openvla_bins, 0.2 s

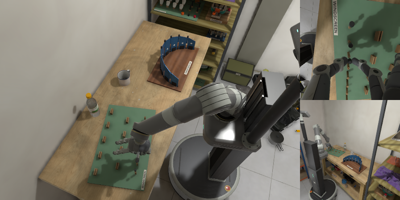R -66 294 1308, -9 54 84, -99 -16 0, 9, tips 0 -18 176, 30 125 157, 0 15 178, -30 124 157. Base. Camera 1338, 0 -55 -83

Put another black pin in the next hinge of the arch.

128 128 128 128 128 128 0 128 130 126 128 126 130 128 123 125 128 127 129 128 128 128
